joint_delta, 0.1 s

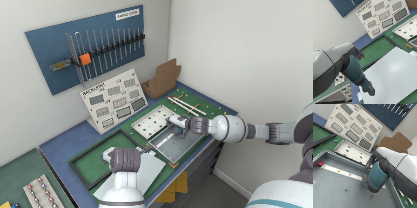R joints 28 38 -39 120 -4 -76 60, 632 -184 896, 27 -4 -96, 95 -18 27, 10, tips 24 38 134, 25 82 136, 9 54 93. L joints 32 43 -22 127 30 -90 39, 592 241 1011, 0 -1 -100, -100 0 0, 119, tips 21 14 152, 30 -130 154, 6 -130 154. Torso joints 550. Base. Camera 162 448 1783, 52 -54 -65, -71 -70 1

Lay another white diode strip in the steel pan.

R512488526485505431524496t500501500i501496499m500500500 L500500499499500500500500t500500500i500500500m500500500 B500500500
